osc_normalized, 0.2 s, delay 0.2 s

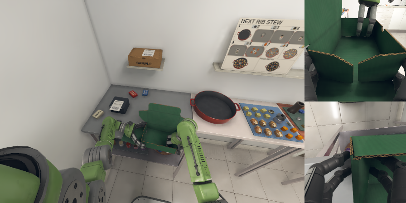R 454 -71 25, 11 8 -99, 5 100 9, 37, tips 18 -16 147, 18 37 146, -18 36 147, -18 -15 147. L 487 119 30, -1 -97 -26, -100 1 -1, 126, tips 19 78 141, 18 -78 144, -18 -74 145, -18 78 143. Base. Camera 112 15 753, 68 12 -72, 18 -98 0

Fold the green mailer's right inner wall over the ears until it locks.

[0.002, 0.001, 0.002, -0.015, -0.007, 0.000, 1.00, 0.000, 0.079, -0.047, 0.000, -0.118, -0.049, 0.000, -0.119, -0.048, 0.000, 0.106, -0.074, 0.000, 0.000, 0.000, 0.000, 0.000, 0.000, -0.97, 0.000, 0.000, 0.000, 0.000, 0.000, 0.000, 0.000, 0.000, 0.000, 0.000, 0.000, 0.000, 0.000, 0.000, 0.000]
